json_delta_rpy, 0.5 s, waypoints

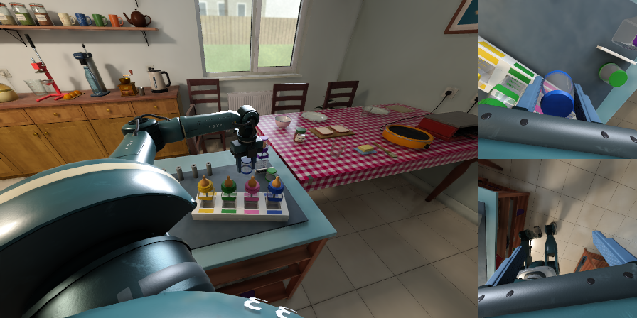R 393 -276 476, 0 0 -100, 0 -100 0, 110. L 455 401 130, 0 1 -100, 93 -36 0, 48. Base. Head 46 36. Camera 90 63 532, 56 58 -59, 72 -69 0

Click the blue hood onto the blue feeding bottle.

{"left": {"position": {"x": -4.2, "y": -137.8, "z": 75.0}, "rotation": {"roll": 0.0, "pitch": 0.0, "yaw": 23.8}, "grip": 0.42}, "base": {"forward": 0.1, "left": -0.1, "turn_left": 0.0}}
